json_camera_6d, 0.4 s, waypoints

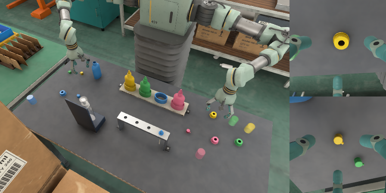R -407 -184 1158, -1 62 79, -96 20 -18, 77, tips 0 -47 147, 40 23 147, -41 23 147. L 385 64 967, -1 62 79, -100 -1 -1, 91, tips 0 53 147, 46 -27 147, -46 -27 147. Base. Camera 861, 1 -62 -79
{"right": {"position": [-0.407, -0.184, 1.158], "rotation": [0.266, 0.760, -0.594, -0.964, 0.200, -0.176], "gripper": 0.077, "thumb": [0.000, -0.047, 0.147], "index": [0.040, 0.023, 0.147], "middle": [-0.041, 0.023, 0.147]}, "left": {"position": [0.385, 0.064, 0.967], "rotation": [-0.006, 0.788, -0.615, -1.000, -0.011, -0.005], "gripper": 0.091, "thumb": [0.000, 0.053, 0.147], "index": [0.046, -0.027, 0.147], "middle": [-0.046, -0.027, 0.147]}, "base": [0.000, 0.000, 0.000]}

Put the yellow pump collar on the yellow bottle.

{"right": {"position": [-0.407, -0.184, 1.158], "rotation": [0.265, 0.759, -0.595, -0.964, 0.200, -0.176], "gripper": 0.077, "thumb": [0.000, -0.047, 0.147], "index": [0.041, 0.023, 0.147], "middle": [-0.040, 0.023, 0.147]}, "left": {"position": [0.383, 0.066, 0.971], "rotation": [-0.006, 0.786, -0.618, -1.000, -0.011, -0.005], "gripper": 0.091, "thumb": [0.000, 0.054, 0.147], "index": [0.046, -0.027, 0.146], "middle": [-0.047, -0.027, 0.147]}, "base": [0.000, 0.000, 0.000]}
